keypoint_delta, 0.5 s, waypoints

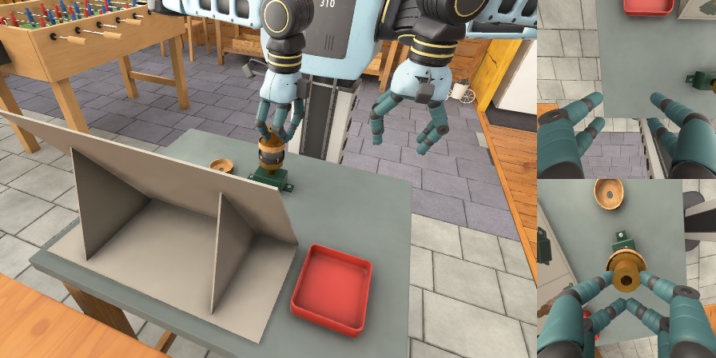R 34 313 538, 0 100 1, 58 -1 81, 25, tips 19 -20 131, 19 21 131, -19 6 126, -19 -7 126. L 243 269 460, 0 100 1, -93 0 36, 57, tips 19 37 131, 19 -37 131, -19 -37 131, -19 36 131. Base. Camera 458, 2 63 78, 100 -3 0

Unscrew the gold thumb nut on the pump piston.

R500499524545500515454500487t500512496i500484494m500498499r500502499 L500500500t500500500i500500500m500500500r500500500
